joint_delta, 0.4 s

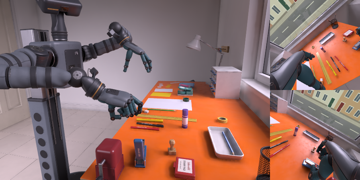R joints 62 81 -71 119 -120 35 -136, 470 -230 127, 20 26 -95, 96 15 24, 29, tips 16 17 107, 16 78 107, 6 43 74, -10 41 66, -21 39 60. L joints 109 32 -83 116 -105 94 -98, 428 44 259, 0 0 -100, -100 0 0, 96, tips 15 12 123, 21 -106 124, 4 -106 125, -13 -107 122, -28 -104 102. Torso joints 634. Camera 659 -783 371, -27 93 -24, 96 27 -3

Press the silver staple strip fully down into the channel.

R505501503500513506491501t500500500i500500500m500500499r500500499l499500499
